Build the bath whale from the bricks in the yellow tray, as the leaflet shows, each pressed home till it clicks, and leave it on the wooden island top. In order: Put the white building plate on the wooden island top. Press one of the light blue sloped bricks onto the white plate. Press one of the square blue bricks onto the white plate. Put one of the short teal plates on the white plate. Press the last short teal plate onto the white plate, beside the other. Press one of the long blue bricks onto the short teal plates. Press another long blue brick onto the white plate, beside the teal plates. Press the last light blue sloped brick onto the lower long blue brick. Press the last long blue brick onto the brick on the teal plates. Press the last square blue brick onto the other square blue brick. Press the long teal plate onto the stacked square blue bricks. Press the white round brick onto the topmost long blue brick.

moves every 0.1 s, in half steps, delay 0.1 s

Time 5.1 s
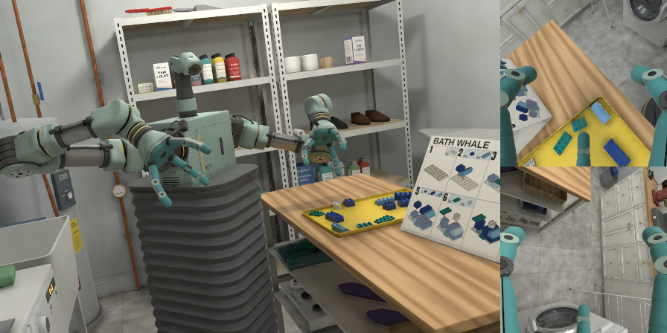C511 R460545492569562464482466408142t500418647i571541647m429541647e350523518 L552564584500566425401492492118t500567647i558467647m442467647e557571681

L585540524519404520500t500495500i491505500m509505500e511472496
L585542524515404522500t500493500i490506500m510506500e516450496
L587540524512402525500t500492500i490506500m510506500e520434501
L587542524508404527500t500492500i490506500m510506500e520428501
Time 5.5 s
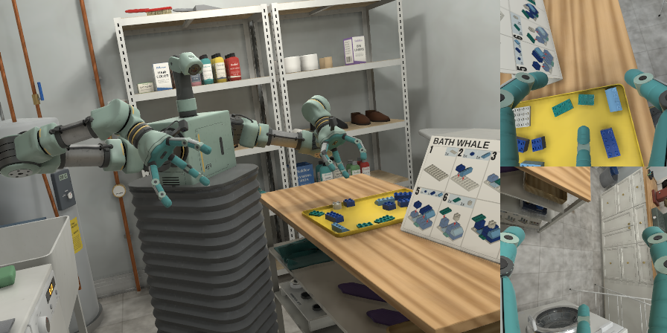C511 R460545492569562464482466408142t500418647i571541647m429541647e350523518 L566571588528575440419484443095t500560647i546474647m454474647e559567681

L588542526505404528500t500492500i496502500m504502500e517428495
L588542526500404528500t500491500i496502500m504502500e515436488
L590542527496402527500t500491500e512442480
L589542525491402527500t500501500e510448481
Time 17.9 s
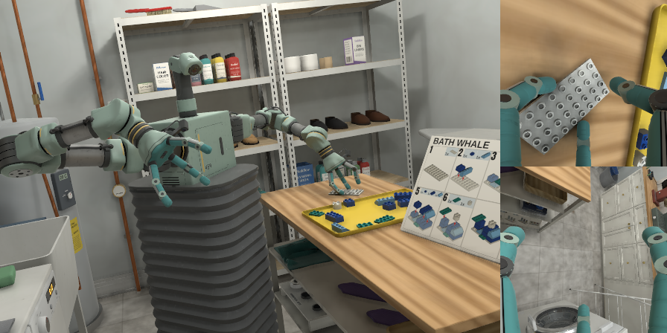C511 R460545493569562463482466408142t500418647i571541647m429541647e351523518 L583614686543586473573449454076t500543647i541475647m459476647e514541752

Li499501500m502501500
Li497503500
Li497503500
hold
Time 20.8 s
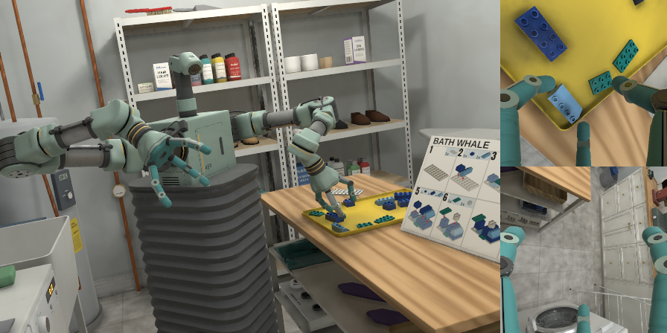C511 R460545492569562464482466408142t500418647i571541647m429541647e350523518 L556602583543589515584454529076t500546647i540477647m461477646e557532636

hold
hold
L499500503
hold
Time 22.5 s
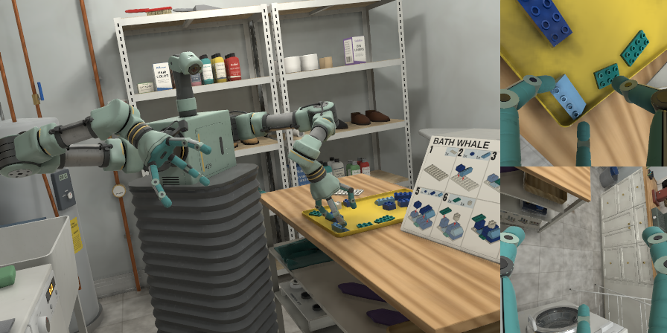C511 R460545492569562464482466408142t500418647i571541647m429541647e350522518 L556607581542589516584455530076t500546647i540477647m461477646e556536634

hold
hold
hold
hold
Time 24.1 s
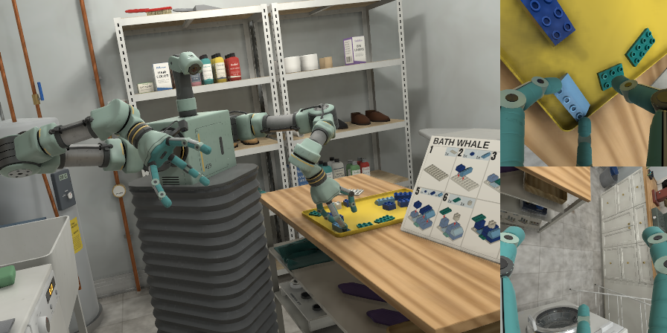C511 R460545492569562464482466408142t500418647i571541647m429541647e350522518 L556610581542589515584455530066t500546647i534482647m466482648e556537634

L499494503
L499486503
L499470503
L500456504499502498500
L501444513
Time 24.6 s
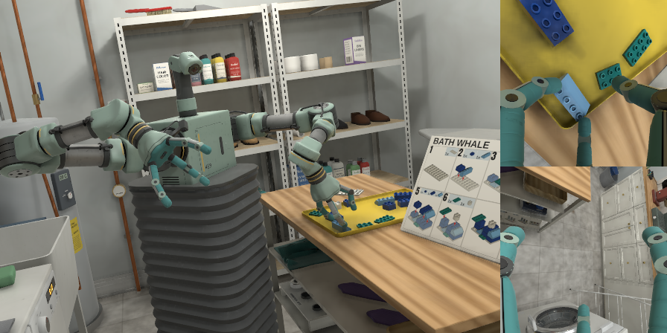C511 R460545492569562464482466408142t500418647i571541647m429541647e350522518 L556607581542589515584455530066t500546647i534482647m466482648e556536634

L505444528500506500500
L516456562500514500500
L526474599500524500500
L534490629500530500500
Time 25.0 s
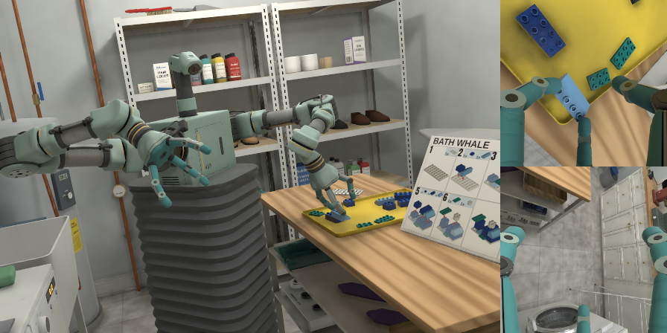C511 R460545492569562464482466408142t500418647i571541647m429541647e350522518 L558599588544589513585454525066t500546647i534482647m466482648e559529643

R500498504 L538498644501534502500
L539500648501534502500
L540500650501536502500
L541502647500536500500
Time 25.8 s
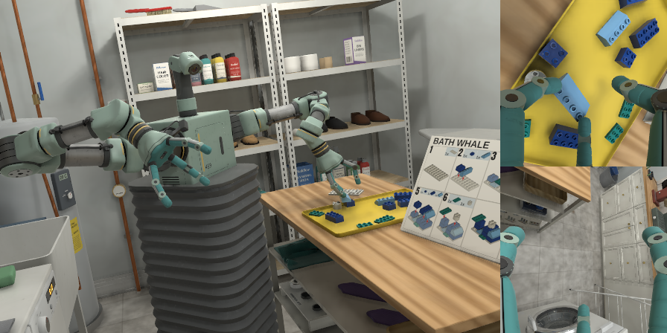C511 R460545492569562464482466408142t500418647i571541647m429541647e350523518 L570599630545589496589455493066t500546647i534482647m466482648e560528694

L542500649500536500500
L540502650500536500500
L540502650500536500500
L537502649500536500500
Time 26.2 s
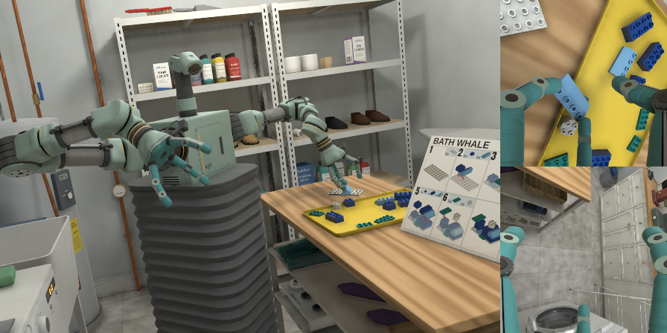C511 R460545493569562464482466408142t500418647i571541647m429541647e351523518 L577600656542590487586456474066t500546647i534482647m466482648e540534732

L537502647500536500500
L533506638500534500500
L528512625502530499500e401538565
L519526591502522499500e434528539
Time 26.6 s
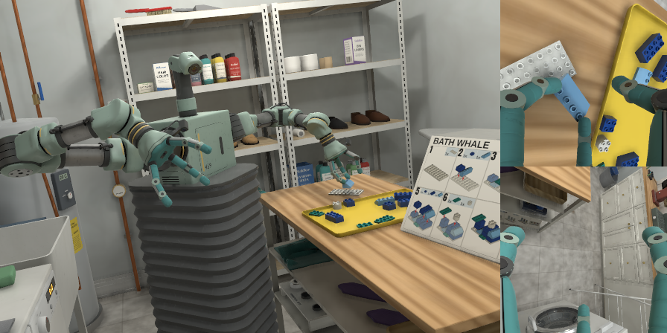C511 R460545493569562463482466408142t500418647i571541647m429541647e351522518 L582600676539590480580456460066t500546647i534482647m466482648e525539746

L511536556e463522521
L503532525
hold
hold
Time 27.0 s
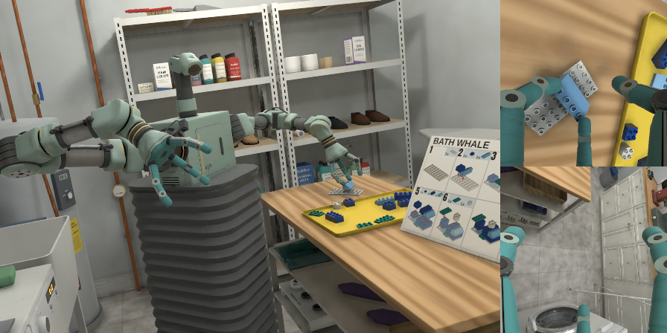C511 R460545493569562463482466408142t500418647i571541647m429541647e351523518 L584606685537590477577456453066t500546647i534482647m466482648e516543751

hold
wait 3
L497498497
hold
hold
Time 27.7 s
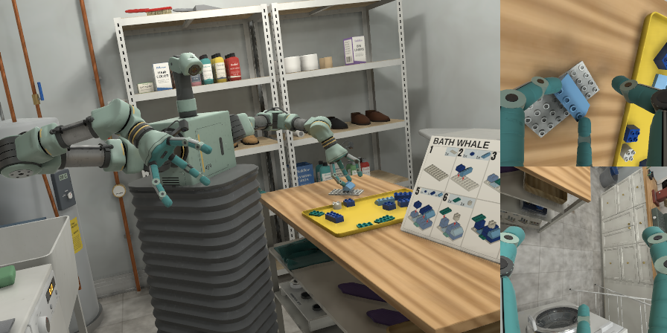C511 R460545493569562463482466408142t500418647i571541647m429541647e351523518 L584606685538590477577456454066t500546647i534482647m466482648e516543751

hold
L498498501500502500500
hold
hold
L498506501
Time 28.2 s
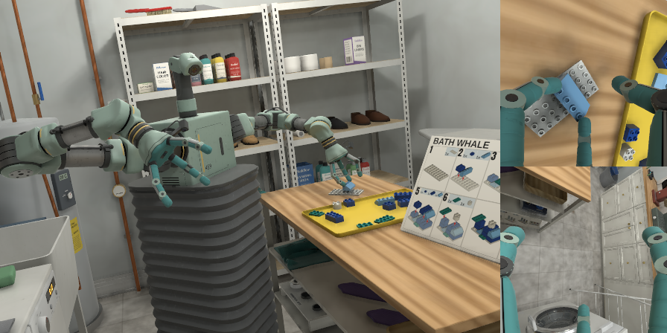C511 R460545493569562463482466408142t500418647i571541647m429541647e351523518 L584606685537590477577456453066t500546647i534482647m466482648e517543751

L499512498
L497516499
L499516498
L498512501
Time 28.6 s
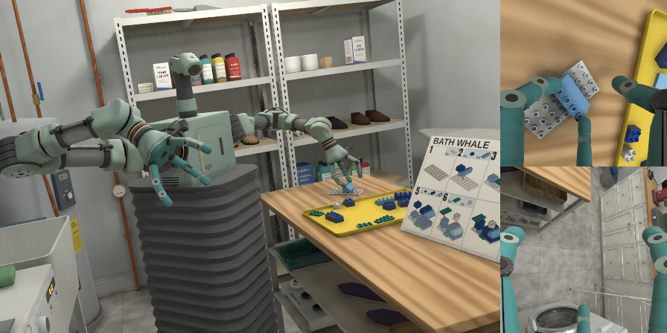C511 R460545493569562463482466408142t500418647i571541647m429541647e351523518 L584607685537590477577456453066t500546647i534482647m466482648e517543750

L498506501
L498502501499500498500
L498500501
hold
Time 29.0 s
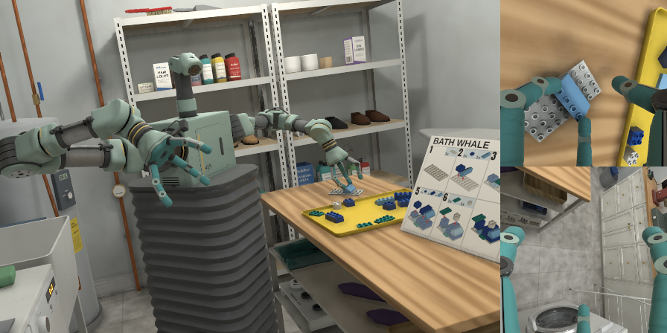C511 R460545493569562463482466408142t500418647i571541647m429541647e351523518 L584608685537590477577456453066t500546647i534482647m466482648e517543750

hold
Li511494500m489494500
Li512493500m488493500
Li513493500m486493500
Li504497499m495497499
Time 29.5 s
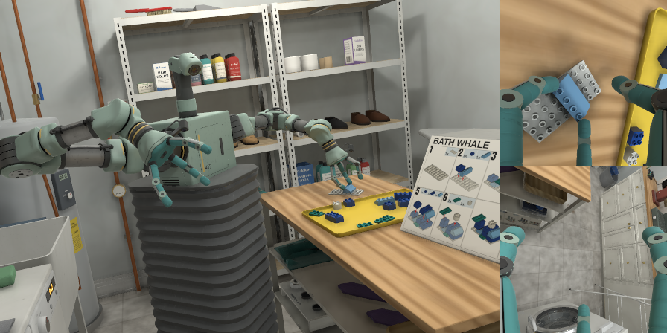C511 R460545493569562463482466408142t500418647i571541647m429541647e351523518 L584609685538590477576456453079t500546647i542477647m458477648e517543750

Li498500499m502500499
Li496501499m505501499
Li497501500m504501500
hold
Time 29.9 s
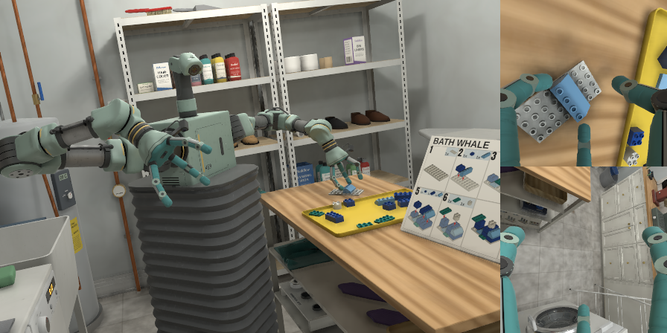C511 R460545493569562463482466408142t500418647i571541647m429541647e351523518 L584609685538590477576456453079t500546647i542476646m458476647e517543750

hold
L498494501t500496500i496502500m504502500
L498490501t500488500i490506500m511506500
L498484501501500504500t500488500i490506500
L497482499503500507500t500488500i490506500m511506500
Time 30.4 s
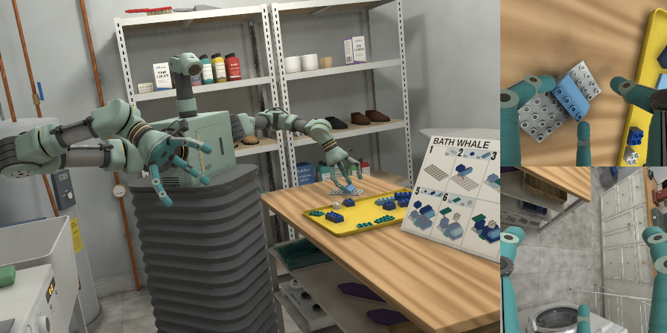C511 R460545493569562463482466408142t500418647i571541647m429541647e351523518 L585608685538590477576456453070t500542647i538478647m462478647e517543750

L499486498506500510500t500488500i489506500m511506500
L500492500507500512500t500488500i489506500m511506500
L500498500510500513500t500489500i489506500m511507500
L498502501511500517500t500495500i491505500m505503500
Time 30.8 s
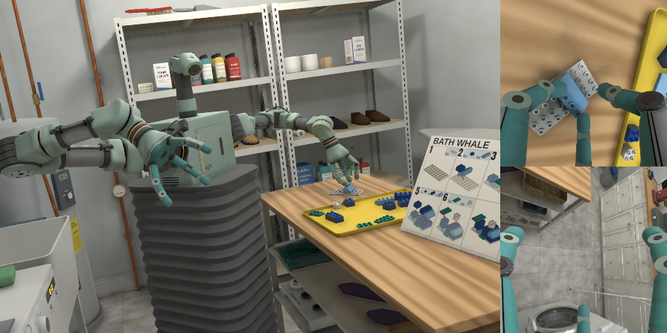C511 R460545493569562463482466408142t500418647i571541647m429541647e351523518 L585606685534592479578460452040t500526647i525486647m475486647e519542749

L500502500512500519500t500496500i495503500m506503500
L500502500513500521500t500498499i497501499m504502498
L500502500513500521500t500493497i493504496m510506496
L500502500512500519500t500499500i499501500m501501500
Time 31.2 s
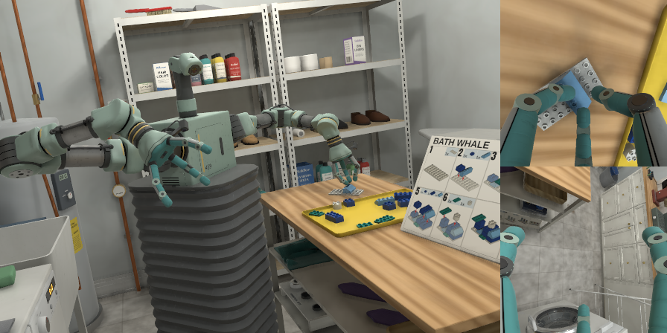C511 R460545493569562463482466408142t500418647i571541647m429541647e351523518 L584607685524596485582471450023t500519647i517490647m483490647e524540746

L499502498512500519500t500501501
L502502499511500517500
L500502500510500515500
L500502500508500514500
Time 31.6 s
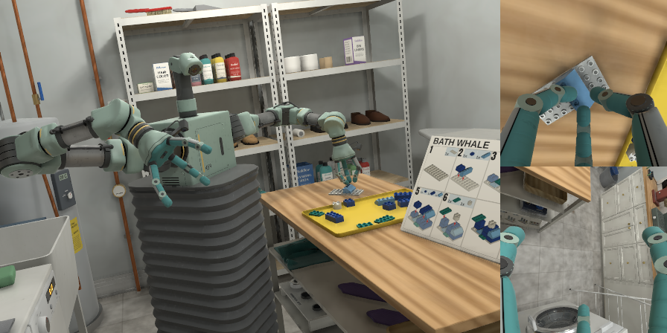C511 R460545493569562463482466408142t500418647i571541647m429541647e351523518 L584607685514599491584483449020t500518646i516491646m485491647e530538742

L500502500507500512500
L500502500506500510500
L498506501505500507500
L498508501504500505500
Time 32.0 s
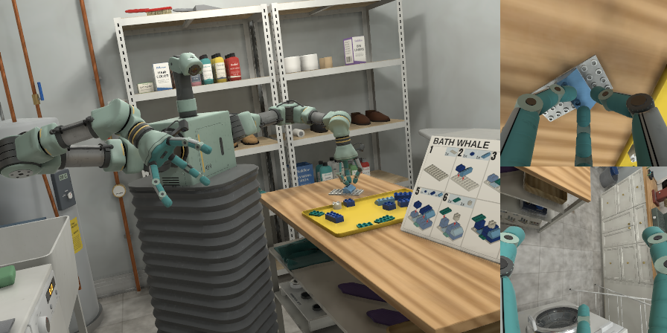C511 R460545493569562463482466408142t500418647i571541647m429541647e351523518 L585608685507600495585492448021t500518647i516491647m484491647e534536738

L498510501
L498512501
L498520501e506498493
L498528501e506496493
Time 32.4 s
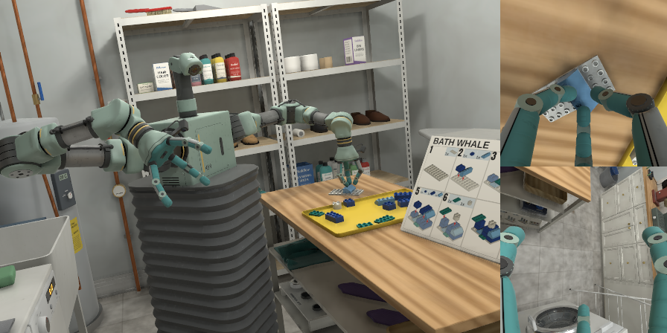C511 R460545493569562463482466408142t500418647i571541647m429541647e351523518 L585609685504600497585495448021t500518647i516491647m484491647e535536737

L499536503e508500493
L501544504
L502544506i499499500m497500503
L502544506i498498500m494500505
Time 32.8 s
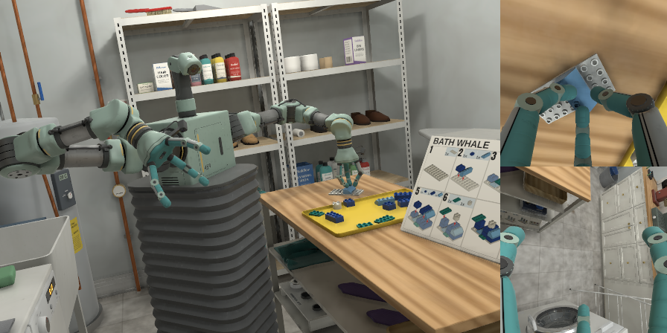C511 R459545492569562464482466408142t500418647i571541647m429541647e351523518 L584611684504600497585495448019t500518647i517492647m488491643e536536736

Lm494498504
L498534505i501497503m494497505
L498520507i502496504m492496506
L498502507i503495505
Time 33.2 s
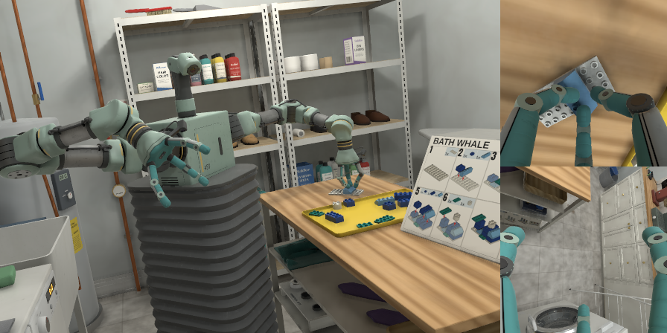C511 R459545492569562464482466408142t500418647i571541647m429541647e351523518 L585612684505600497585494448015t500518647i513494643m488493643e537536736

L498482507i504494506m490495507
L497468508i506493505m489495506
L496468506i506494504m490495505
Li501499500m498499501
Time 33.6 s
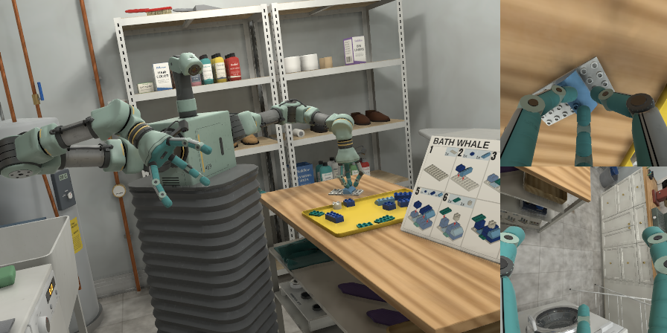C511 R460545493569563464482466408142t500418647i571541647m429541647e351523518 L585610685504600497585495448023t500518647i516490648m482490649e536536736

L496488501i499502498m504502497
Lm506503496
Li499502498
hold
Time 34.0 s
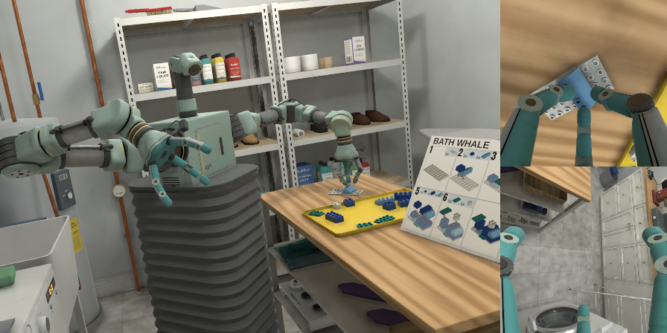C511 R460545493569562463482466408142t500418647i571541647m429541647e351523518 L584607685504600497585495448023t500518647i516490647m482490648e535535737

L499488496t500506500i505498500m495497500
L497472493499504498500m495497500
L491462471495516493500t500505500
L484466442489532487500
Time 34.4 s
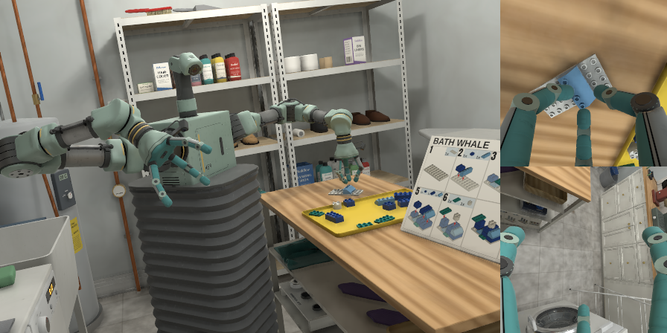C511 R460545493569562463482466408142t500418647i571541647m429541647e351523518 L584605684505600497585494447030t500523647i520489647m480489647e535535737

L474478412483550483500
L468492388479560478500
L466500376474568478500
L464506372472570479500
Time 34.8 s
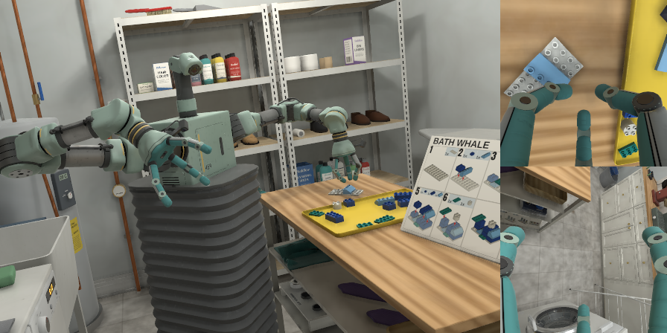C511 R460545493569562463482466408142t500418647i571541647m429541647e351523518 L581602670512598486567482428033t500524647i521488647m479488647e535534737

L466506376469568482500e523496476
L469506383471564486500e528496472
L473504399472556489500
L479502420477544492500
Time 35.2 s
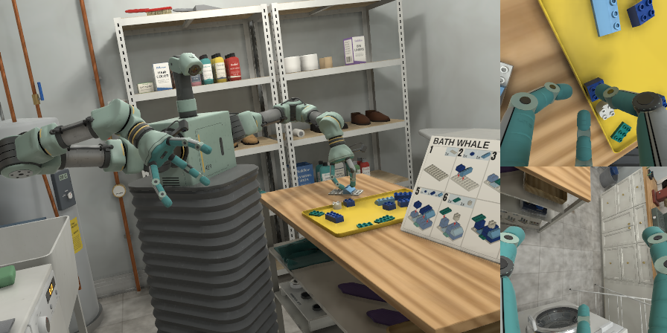C511 R460545493569562463482466408142t500418647i571541647m429541647e351523518 L576603650513593467535464413033t500524647i521488647m479488647e539534733

L486502448485530495500
L491502471490516497500
hold
L497500499
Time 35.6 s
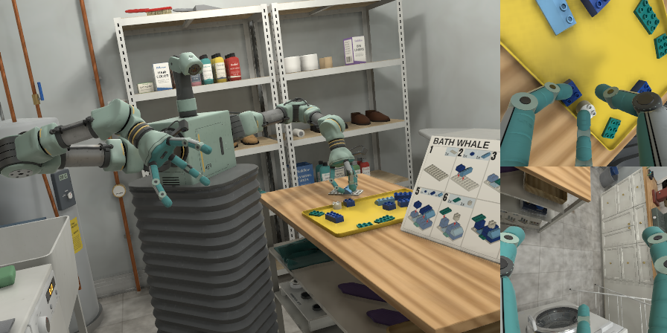C511 R460545493569562464482466408142t500418647i571541647m429541647e351523518 L574603641509590457519456412033t500524647i521488647m479488647e542535729

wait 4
L499500503
hold
hold
L499512503
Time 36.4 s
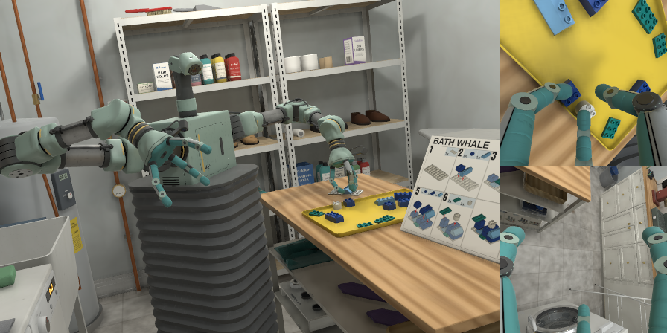C511 R460545493569562463482466408142t500418647i571541647m429541647e351523518 L574603641509590457519456412033t500524647i521488647m479488647e542535730

L498524501
L500532500502500499500
L500532500
L498530501
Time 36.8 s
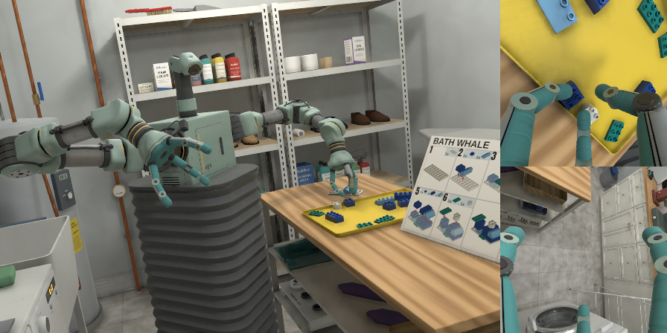C511 R460545493569562463482466408142t500418647i571541647m429541647e351523518 L574606641509590457519456412033t500524647i521488647m479488647e542536729

L498526501
L496518501
L498510501
hold
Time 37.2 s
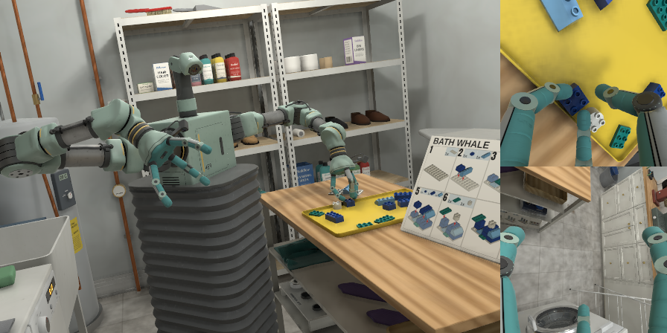C511 R460545493569562464482466408142t500418647i571541647m429541647e351523518 L574611641509590457519456412033t500524647i521488647m479488647e543537728

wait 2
Li497502500m503502500
hold
Lm503501500
hold
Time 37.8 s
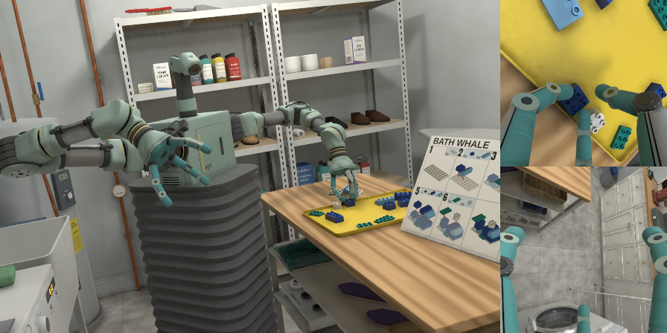C511 R460545493569562463482466408142t500418647i571541647m429541647e351523518 L574611641509590457519456412030t500524647i519489647m480489647e543537728

Li498500499m502500500
Li497500498m504501499
Li496500498m505501499
Li496500498m506501498
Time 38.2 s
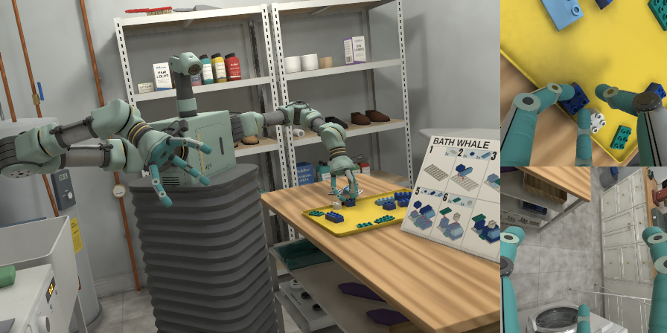C511 R460545493569562463482466408142t500418647i571541647m429541647e351523518 L574611641509590457519456412030t500524647i519490647m481489647e543537728

Li494500498m507501498
Li493501498m507501497
hold
hold
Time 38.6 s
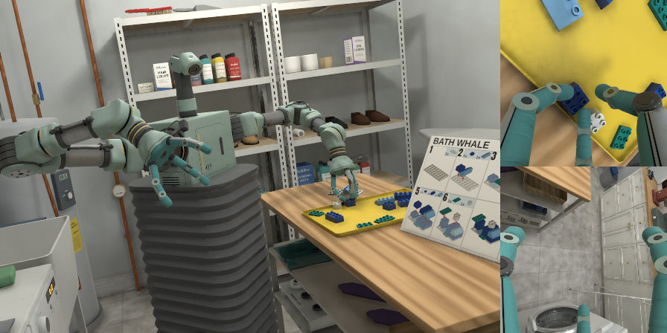C511 R460545493569562463482466408142t500418647i571541647m429541647e351523518 L574611641509590457519456412030t500524647i519489647m481490647e543537728

L499494496
L498486494
L499468492
L500454494500498500500
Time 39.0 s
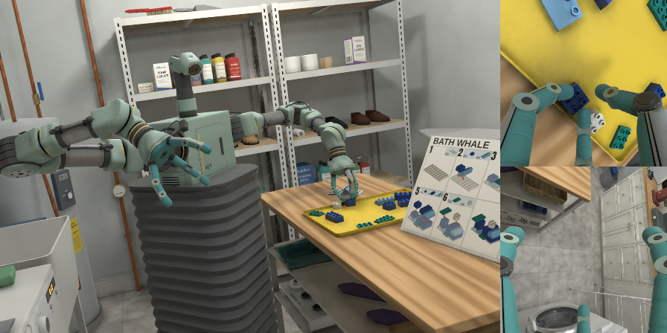C511 R460545493569562463482466408142t500418647i571541647m429541647e351523518 L574610641509590457519456412030t500524647i520489647m481490647e544537728

L501446502500496500500
L505448517500490500500
L517460547500474500500
L530474576498458501500
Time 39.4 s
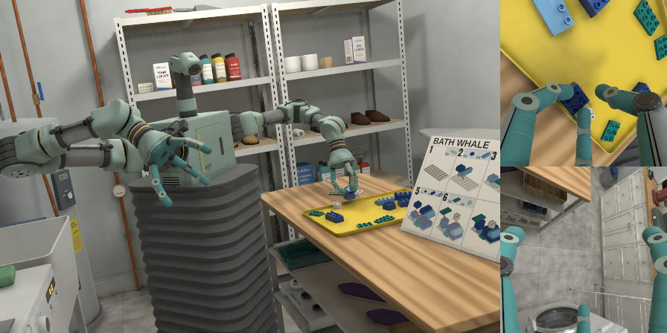C511 R460545493569562464482466408142t500418647i571541647m429541647e351523518 L575603640510590458520456412030t500524647i520489647m481490647e543535729

L540488602498444501500
L546498617498436501500
L549502623500432500500
L549504623500432500500
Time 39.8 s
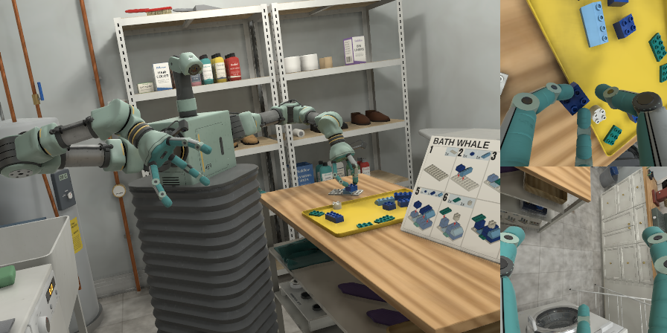C511 R460545493569562464482466408142t500418647i571541647m429541647e351523518 L581600656522590461546456423030t500524647i520489647m481490647e532537740

L546502617500434500500
L542504606498440501500
L532510582500454500500
L521518554500468500500
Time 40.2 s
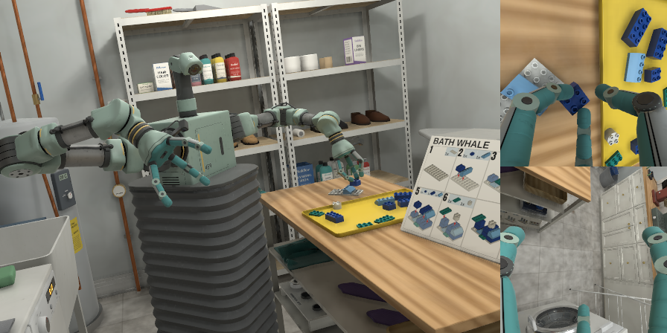C511 R460545493569562463482466408142t500418647i571541647m429541647e351523518 L588600673532590470568456441030t500524647i520489647m481490647e526539745

L511516528
hold
L500504504
hold
